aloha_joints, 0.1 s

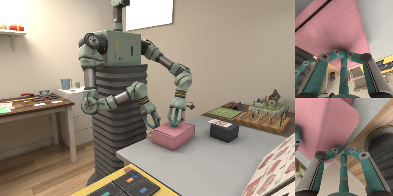R joints 15 15 -50 118 48 -111 -93, 387 -12 847, 36 23 -90, -92 -4 -38, 9, tips 0 -17 149, 9 5 147, -9 5 147. L joints 57 18 -74 84 92 -88 -91, 507 1 886, 2 -31 -95, 100 6 0, 0, tips 0 8 144, 6 0 143, -4 -2 145. Torso joints 490. Base. Camera 1034 -722 1236, -69 69 -22, 70 71 1
[0.986, 0.321, -1.290, 1.464, 1.603, -1.538, -1.589, 0.00, 0.000, 0.008, 0.144, 0.006, 0.000, 0.143, -0.004, -0.002, 0.145, 0.262, 0.256, -0.879, 2.052, 0.843, -1.938, -1.623, 0.06, 0.000, -0.017, 0.149, 0.009, 0.005, 0.147, -0.009, 0.005, 0.147, 0.490, 0.000, 0.000, 0.000]

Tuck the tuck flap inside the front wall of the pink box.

[0.981, 0.320, -1.292, 1.461, 1.603, -1.536, -1.592, 0.19, 0.000, -0.012, 0.130, -0.021, 0.012, 0.121, 0.024, 0.015, 0.119, 0.235, 0.220, -0.863, 2.153, 0.949, -2.168, -1.504, 0.07, 0.000, -0.019, 0.150, 0.009, 0.005, 0.147, -0.010, 0.005, 0.146, 0.490, 0.000, 0.000, 0.000]
